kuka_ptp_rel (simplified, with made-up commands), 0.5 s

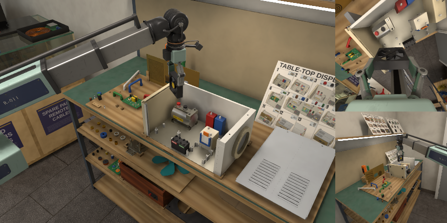R joints 28 104 148 156 0 -104 0, 706 -347 290, 0 0 -100, -47 -88 0, 79. Torso joints 701. Base. Camera -33 -926 829, 61 52 -60, 63 -77 -2

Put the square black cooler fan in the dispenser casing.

PTP_REL {A1 8.98, A2 -3.76, A3 5.7, A4 5.4, A5 -0.19, A6 3.80, A7 -23.75}
GRIP(68.0)
